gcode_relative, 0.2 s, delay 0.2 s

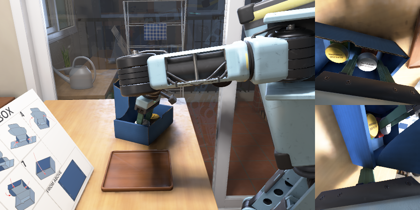R 588 -98 42, 6 76 -64, 5 64 77, 0. L 498 48 51, 26 -1 -97, 7 100 1, 57. Base. Camera 87 892 496, 36 -86 -37, -93 -38 -1

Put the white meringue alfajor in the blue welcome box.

T2 G91 G1 X0.0 Y-0.2 Z-0.8 A0.2 B-0.4 C0.0 S68.1
